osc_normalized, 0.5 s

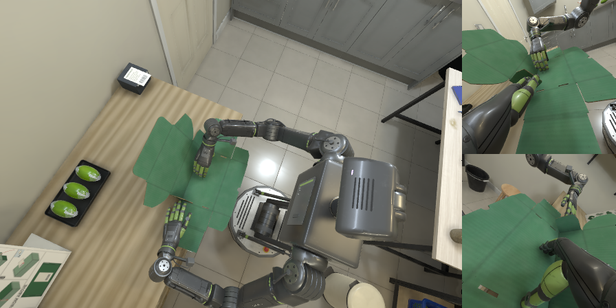R 485 -61 865, 1 3 -100, -9 100 3, 96, tips 17 -13 122, 21 106 124, 5 105 125, -13 107 122, -28 105 102. L 459 234 871, -12 -32 -94, -41 88 -25, 29, tips 55 -104 74, 27 -143 97, 2 -153 103, -17 -142 102, -40 -123 85. Base. Camera 348 190 1885, 5 -32 -94, -92 -39 9

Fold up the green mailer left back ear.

[-0.005, -0.004, 0.003, 0.000, 0.000, 0.000, -1.00, -0.004, 0.015, 0.002, 0.000, 0.000, 0.000, 0.000, 0.008, 0.004, 0.000, 0.000, 0.000, 0.000, 0.000, 0.000, -0.048, -0.452, 0.054, 0.251, 0.129, 0.430, 0.38, 0.000, 0.000, 0.000, -0.009, 0.000, 0.000, 0.000, -0.004, -0.007, 0.000, 0.000, 0.000, 0.000, 0.000, 0.000, 0.000, 0.000, 0.000]
